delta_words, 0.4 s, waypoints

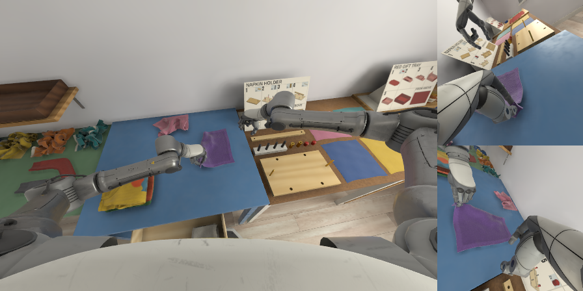R 143 557 495, 0 100 0, -81 0 58, 27, tips 14 21 134, 16 81 136, 7 47 80, -11 44 71. L -96 666 371, 3 100 2, -87 3 -49, 0, tips 17 -42 133, 17 -62 134, 7 -48 68, -11 -47 60. Base. Head 0 54. Camera 1500, 0 81 58, 100 0 0

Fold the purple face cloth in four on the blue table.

R left 30 down 35 near 33 ccw 16t500500500i500500500m500500500r500500499 L down 2 away 1 cw 1t501486495i502513495m500500501r500500500 B500500500
